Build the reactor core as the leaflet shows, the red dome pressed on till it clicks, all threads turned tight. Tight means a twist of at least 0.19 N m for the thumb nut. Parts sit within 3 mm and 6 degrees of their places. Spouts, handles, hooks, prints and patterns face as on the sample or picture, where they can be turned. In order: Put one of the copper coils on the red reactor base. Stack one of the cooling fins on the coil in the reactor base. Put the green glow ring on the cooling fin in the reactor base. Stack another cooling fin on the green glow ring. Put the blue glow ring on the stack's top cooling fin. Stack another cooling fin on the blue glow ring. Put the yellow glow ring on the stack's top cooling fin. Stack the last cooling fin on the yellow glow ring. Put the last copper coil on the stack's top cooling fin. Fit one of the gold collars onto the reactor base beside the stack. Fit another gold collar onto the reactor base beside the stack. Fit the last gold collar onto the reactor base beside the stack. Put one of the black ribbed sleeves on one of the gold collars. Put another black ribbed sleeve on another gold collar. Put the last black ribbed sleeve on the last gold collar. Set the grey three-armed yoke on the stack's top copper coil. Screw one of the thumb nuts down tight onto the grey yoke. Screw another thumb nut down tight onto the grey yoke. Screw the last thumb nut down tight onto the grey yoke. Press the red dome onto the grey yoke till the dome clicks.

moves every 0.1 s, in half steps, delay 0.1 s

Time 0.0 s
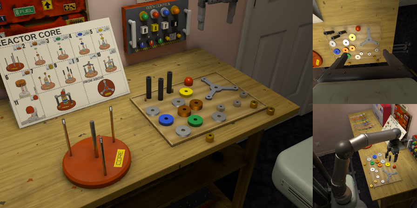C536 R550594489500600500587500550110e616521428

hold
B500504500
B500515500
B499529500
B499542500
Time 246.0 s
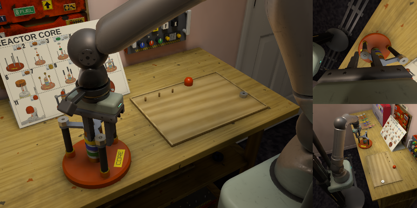C536 R469623381500600501401500514038e550526390

R499500498500398500500
R500500500500398500500
R501500502500398500500
R500500500500400500500
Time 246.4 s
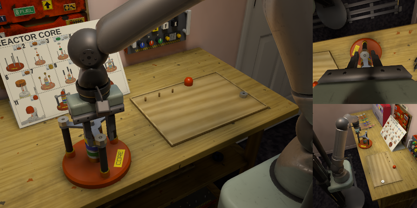C536 R469623381500600501420500440038e551527395

R498500501500412500500
R500500500500428500500
R500502500500458500500
hold
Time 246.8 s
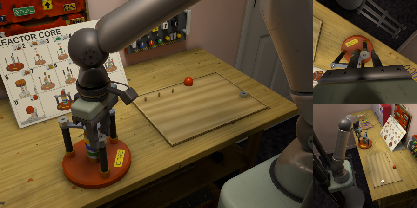C536 R469623381499600500469500405038e550529399

hold
hold
R500498500500528500463
R500500500500558500500
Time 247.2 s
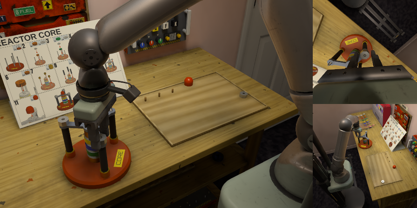C536 R469624381499600500469500405035e550528398

R500500500500582500500
R500500500500600500500
R500500500500606500500
R500500500500608500500
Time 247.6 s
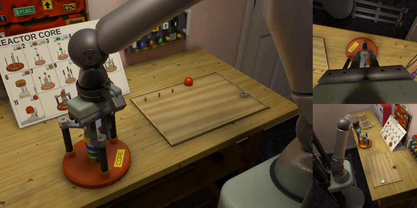C536 R469624381500600501417500445026e550527394

R499500498500608500500
R499500498500608500500
R499500498500608500500
R499500498500608500500
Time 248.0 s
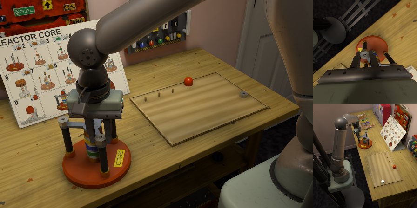C536 R469624381500600501403500525026e550526389

R497500499500606500500
R497500499500608500500
R497500499500608500500
R497500499500608500500
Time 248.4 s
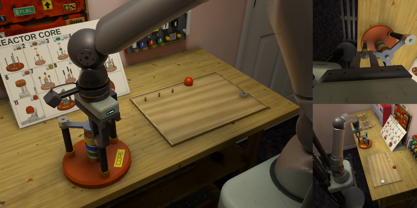C536 R469624381501600500452500588026e550526385

R497500499500608500500e500498475
R497500499500608500500
R498500501500606500500
R498500501500606500500
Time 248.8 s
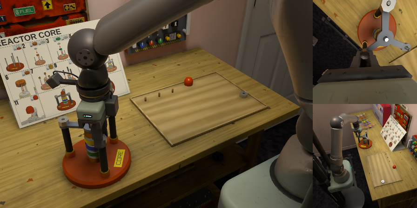C536 R469624381501600500533500595026e550526380

R498500501500608500500
R498500501500608500500
R498500501500608500500
R498500501500608500500
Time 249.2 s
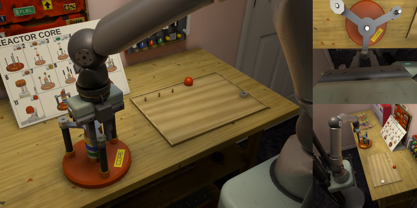C536 R469624381500600499591500540026e550526376

R498500501500608500500
R499500503500608500500
R499500503500608500500
R499500503500606500500
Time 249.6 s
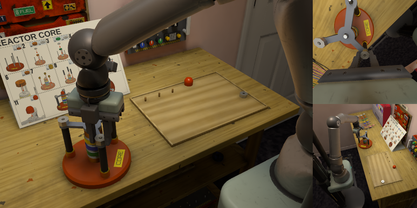C536 R469624381500600499592500460026e550526373

R499500503500594500500
R501500502500576500500
R500500500502544499500
hold
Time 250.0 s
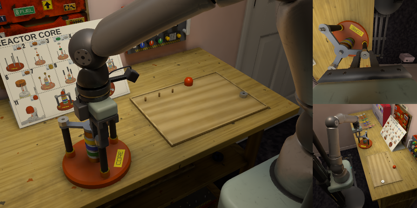C536 R469624381500600499549500413026e550526370

R500500500500502500500
hold
hold
R500500500500474500512
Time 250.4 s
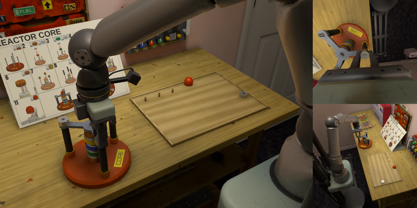C536 R469624381500600500546500411026e550526370

R500500500500444500500
R500500500500420500500
R500500500500406500500
R500500500500400500500
